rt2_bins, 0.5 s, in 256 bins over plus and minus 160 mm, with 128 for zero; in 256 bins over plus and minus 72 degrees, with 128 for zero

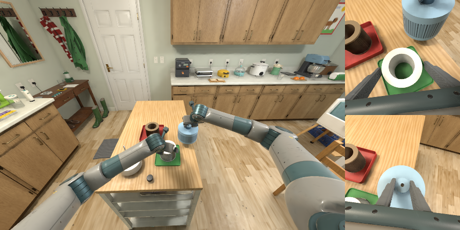R 728 -291 165, 58 -5 -81, -9 -100 0, 40. L 628 -112 84, 48 -30 -83, -53 -85 0, 128. Base. Camera 142 -24 703, 79 -20 -58, -25 -97 0

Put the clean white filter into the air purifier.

0 128 128 128 128 128 128 254 139 122 109 128 128 128 1 128 128 128
